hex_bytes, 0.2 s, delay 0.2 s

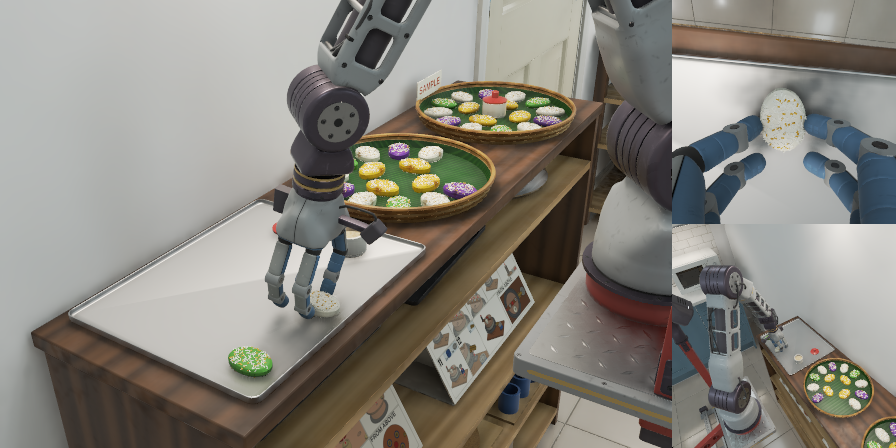R -54 518 809, -15 99 7, -45 0 -89, 34, tips 18 -25 147, 18 25 147, -18 25 146, -18 -25 146. Camera 544, -1 46 89, 100 3 0

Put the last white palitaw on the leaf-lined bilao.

7DC80072C800800800C3C8008008008007F17F9800800800800800800
